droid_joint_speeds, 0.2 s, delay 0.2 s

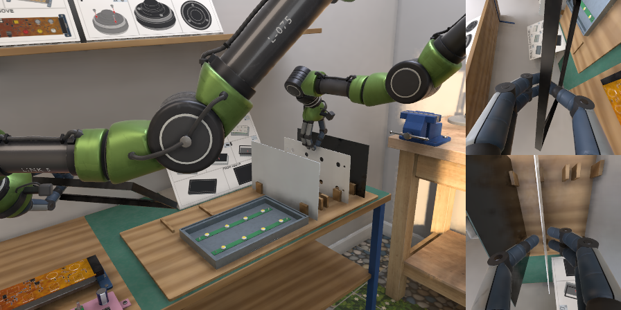R joints -21 36 57 -40 -97 -87, 656 -79 181, 0 0 -100, -24 97 0, 13, tips 0 -15 146, 12 15 147, -12 15 147. L joints 73 37 58 34 -106 -104, 412 680 300, 77 -58 -25, -20 15 -97, 0, tips 0 7 144, 12 -6 146, -12 -6 146. Torso joints 766. Base. Camera -316 576 556, 89 -32 -33, -36 -93 -6

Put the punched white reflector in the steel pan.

[0.00, 0.00, 0.00, 0.00, 0.00, 0.00, 1.00, 0.000, 0.014, 0.000, 0.000, -0.014, 0.000, 0.000, -0.014, 0.000, 0.00, 0.00, 0.00, 0.00, 0.00, 0.00, 1.00, 0.000, 0.000, 0.000, 0.000, 0.000, 0.000, 0.000, 0.000, 0.000, 0.000, 0.000, 0.000, 0.00]
